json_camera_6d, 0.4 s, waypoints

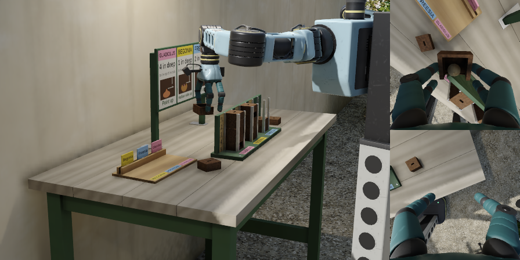R 572 -266 2204, -17 90 41, 73 -16 67, 69, tips 19 -43 131, 19 43 131, -19 92 115, -19 -92 115. L 45 -79 1706, -2 98 22, -38 -21 90, 51, tips 19 34 131, 19 -34 132, -19 -43 131, -19 43 131. Base. Camera 498, 0 -97 -24
{"right": {"position": [0.572, -0.266, 2.204], "rotation": [-0.665, -0.411, 0.624, 0.726, -0.162, 0.668], "gripper": 0.069, "thumb": [0.019, -0.043, 0.131], "index": [0.019, 0.043, 0.131], "middle": [-0.019, 0.092, 0.115], "ring": [-0.019, -0.092, 0.115]}, "left": {"position": [0.045, -0.079, 1.706], "rotation": [-0.925, 0.070, -0.375, -0.381, -0.211, 0.900], "gripper": 0.051, "thumb": [0.019, 0.034, 0.131], "index": [0.019, -0.034, 0.132], "middle": [-0.019, -0.043, 0.131], "ring": [-0.019, 0.043, 0.131]}, "base": [0.000, 0.000, 0.000]}

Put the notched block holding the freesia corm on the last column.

{"right": {"position": [0.572, -0.266, 2.204], "rotation": [-0.665, -0.412, 0.623, 0.726, -0.161, 0.668], "gripper": 0.069, "thumb": [0.019, -0.043, 0.131], "index": [0.019, 0.044, 0.131], "middle": [-0.019, 0.092, 0.115], "ring": [-0.019, -0.092, 0.115]}, "left": {"position": [0.147, -0.125, 1.838], "rotation": [-1.000, -0.002, -0.013, -0.012, -0.222, 0.975], "gripper": 0.037, "thumb": [0.019, 0.027, 0.130], "index": [0.019, -0.023, 0.131], "middle": [-0.019, -0.043, 0.131], "ring": [-0.019, 0.044, 0.131]}, "base": [0.000, 0.000, 0.000]}
